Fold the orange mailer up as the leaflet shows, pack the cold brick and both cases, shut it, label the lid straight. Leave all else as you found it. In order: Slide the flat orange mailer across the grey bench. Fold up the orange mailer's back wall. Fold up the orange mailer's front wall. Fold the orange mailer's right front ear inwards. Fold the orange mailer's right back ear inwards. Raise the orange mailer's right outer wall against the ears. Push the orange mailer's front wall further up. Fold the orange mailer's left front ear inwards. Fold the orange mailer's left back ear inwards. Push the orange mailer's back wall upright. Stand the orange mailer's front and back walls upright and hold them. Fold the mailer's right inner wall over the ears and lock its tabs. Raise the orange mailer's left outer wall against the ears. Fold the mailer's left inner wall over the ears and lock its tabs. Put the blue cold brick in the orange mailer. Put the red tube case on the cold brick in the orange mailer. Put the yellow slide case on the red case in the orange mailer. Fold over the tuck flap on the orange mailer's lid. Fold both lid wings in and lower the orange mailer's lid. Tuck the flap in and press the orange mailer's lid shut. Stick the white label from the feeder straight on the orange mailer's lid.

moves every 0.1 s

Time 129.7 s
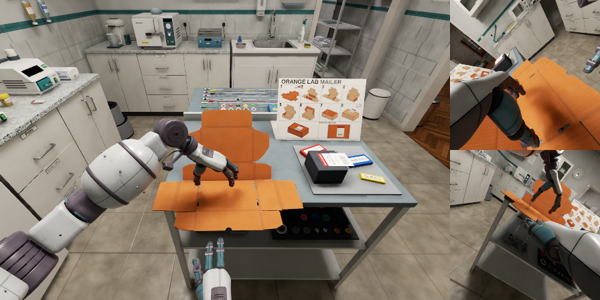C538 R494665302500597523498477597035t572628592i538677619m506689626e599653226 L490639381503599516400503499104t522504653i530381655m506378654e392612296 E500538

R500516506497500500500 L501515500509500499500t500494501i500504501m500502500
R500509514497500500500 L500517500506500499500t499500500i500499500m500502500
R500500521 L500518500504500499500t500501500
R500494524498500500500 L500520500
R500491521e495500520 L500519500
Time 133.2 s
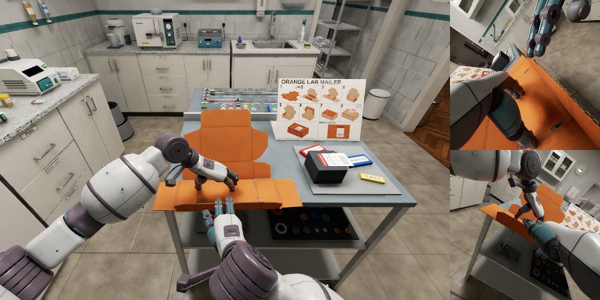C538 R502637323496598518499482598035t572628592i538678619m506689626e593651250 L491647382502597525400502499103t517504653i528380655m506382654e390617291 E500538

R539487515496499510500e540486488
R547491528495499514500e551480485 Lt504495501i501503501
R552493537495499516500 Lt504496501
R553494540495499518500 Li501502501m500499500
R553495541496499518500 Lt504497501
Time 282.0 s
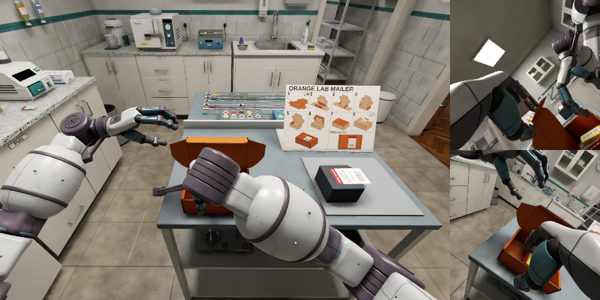C538 R486616351492599510487489598071t521512653i530604654m506603654e586626295 L454589387582553522444582514070t521487653i530397655m505397654e378617279 E500538

R560464500510476514500e578503452 L502492515505505514500
R561467500510475514500 L502491512505504513500
R558468502510475513500e579484448 L501492511505504512500
R554470505510475512500e564486449 L502495511504504511500
R551472510510475512500e553483455 L504498510503503510500
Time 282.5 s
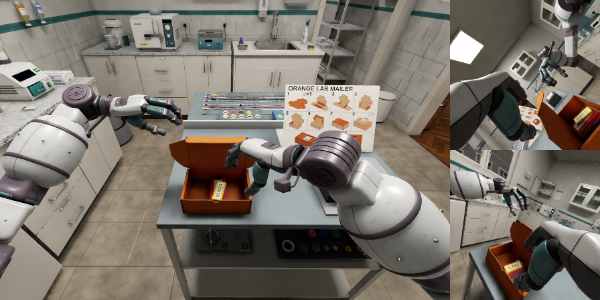C538 R514599352464592518450465579071t521512653i530604654m506603654e624622271 L454586394571568520429566526070t521487653i530397655m505397654e377604291 E500538

R543477519512475510500e542478471 L508503508502502507500
R533481528514475507500e527479489 L513506505502502505500
R526485533515476505500e510487504 L516510503
R521486539517476504500e493496517 L516510502501500502500
R515490543518476502500 L519515501
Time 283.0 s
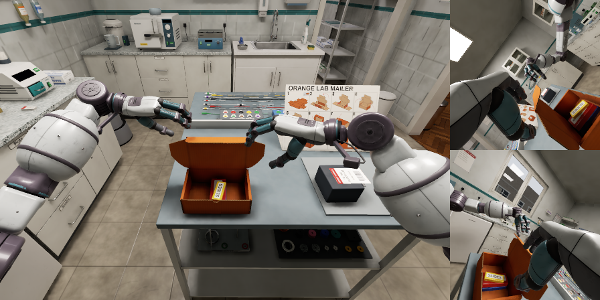C538 R528589368447582521426443537071t521512653i530604654m506603654e635614267 L462591395566572521425560529070t521487653i530397655m505397654e380602296 E500538

R511491546519476501500 L520514500e506506501
R510492549521474501500 L513510500
R509493552522472501500
R499498544520475500500
R488506532515482499500
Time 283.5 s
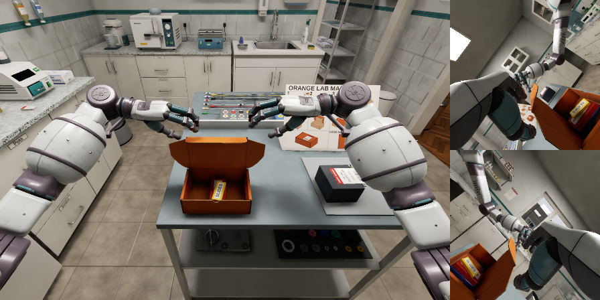C538 R530586391434572522425438478071t521512653i530604654m506603654e615611292 L466594395566572521425560529070t521487653i530397655m505397654e382603295 E500538

R478515517508491499500
R473519506503497499500
R480516500
R491507499
hold
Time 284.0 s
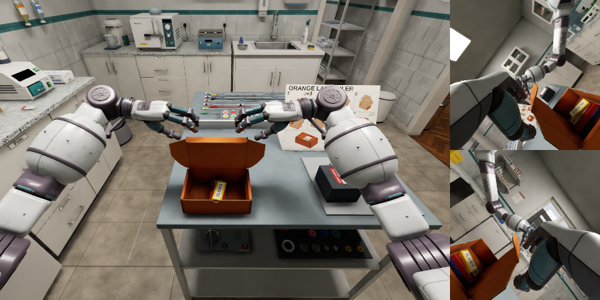C538 R521592394434572522425440471071t521512653i530604654m506603654e606612298 L466593395566572521425560529070t521487653i530397655m505397654e382604296 E500538

hold
hold
hold
L500500499
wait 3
R499506500 L502506499
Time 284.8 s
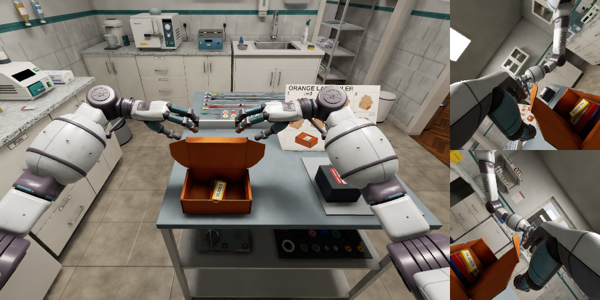C538 R521592394434572522425440472071t521512653i530604654m506603654e606612297 L466593395566572521425560529070t521487653i530397655m505397654e382604295 E500538

R498512500 L503512499
R498515500499501499500 L503515499
R498513499 L502513500499499501500
R499512498499502498500 L502511499499497502500
R500510498498504497500 L501510498498496503500
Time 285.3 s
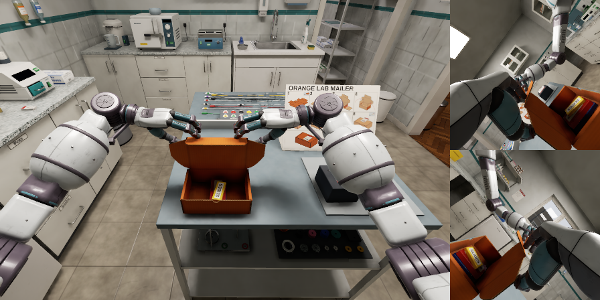C538 R520598394435573522424441474071t521512653i530604654m506603654e606615295 L467600395565573521424559527070t521487653i530396655m505397654e382606293 E500538

R501507497496507496500 L500507497496493504500
R500504497495510496500i500498500 L499504497494490504500
R500503497493511496500i500497500e516499489 L499503496493488504500i500502500
R500502497492512496500 L499502496492488504500i500503500
R501501497490514496500i500496501 L500501496491486504500e481493488
